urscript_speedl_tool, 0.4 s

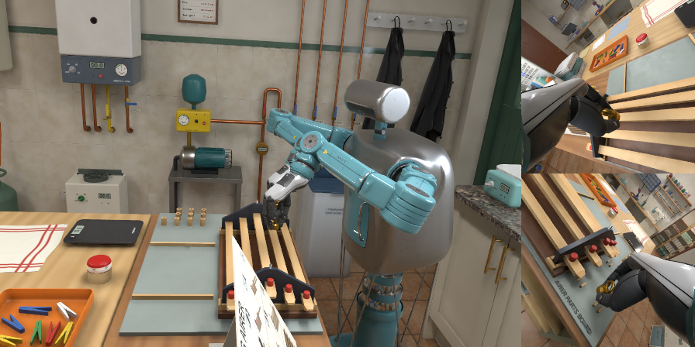R 92 561 1399, 0 100 1, -92 0 -39, 6, tips 17 32 123, 15 62 125, 7 44 63. L 68 465 1021, 0 100 0, 78 0 63, 6, tips 16 -33 124, 16 -63 125, 7 -45 63. Base. Camera 1516, 2 31 95, 100 -6 0

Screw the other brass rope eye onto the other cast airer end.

speedl(in_tool([-0.029, 0.032, -0.072, 0.01, 0.00, -0.69]), a=5) # right
rq_move(255) # right
set_thumb([0.000, 0.017, -0.005]) # right
set_index([0.002, -0.017, -0.007]) # right
set_middle([0.000, 0.000, 0.000]) # right
speedl(in_tool([0.000, 0.000, 0.000, 0.00, 0.00, 0.00]), a=5) # left
rq_move(255) # left
set_thumb([0.000, 0.007, 0.003]) # left
set_index([-0.002, -0.007, 0.003]) # left
set_middle([0.000, 0.000, 0.000]) # left
set_base([0.000, 0.000, 0.000])
